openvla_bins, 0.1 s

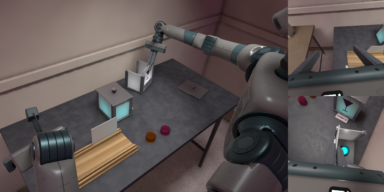R 30 -175 1420, -30 94 17, -89 -34 31, 3. L -331 152 664, -56 17 81, 68 -45 57, 128. Camera 908, 8 -77 -63

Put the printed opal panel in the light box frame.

128 132 131 128 128 128 0 128 128 128 128 128 128 255
